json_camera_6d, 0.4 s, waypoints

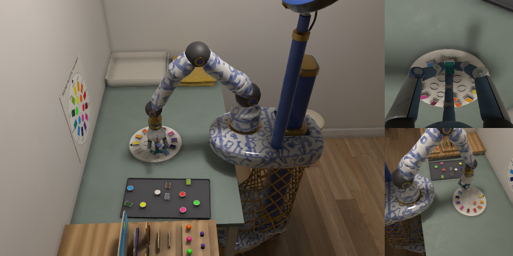R -166 105 1675, 0 74 67, -96 -18 21, 18, tips 0 -17 147, 17 10 148, -13 9 147. Base. Camera 1262, 0 -74 -67
{"arm": {"position": [-0.166, 0.105, 1.675], "rotation": [-0.278, 0.641, -0.715, -0.961, -0.184, 0.209], "gripper": 0.018, "thumb": [0.000, -0.017, 0.147], "index": [0.017, 0.010, 0.148], "middle": [-0.013, 0.009, 0.147]}, "base": [0.000, 0.000, 0.000]}

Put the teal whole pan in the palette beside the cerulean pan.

{"arm": {"position": [-0.175, 0.109, 1.691], "rotation": [-0.371, 0.622, -0.690, -0.928, -0.251, 0.274], "gripper": 0.004, "thumb": [0.000, -0.009, 0.143], "index": [0.008, 0.002, 0.143], "middle": [-0.009, 0.005, 0.144]}, "base": [0.000, 0.000, 0.000]}
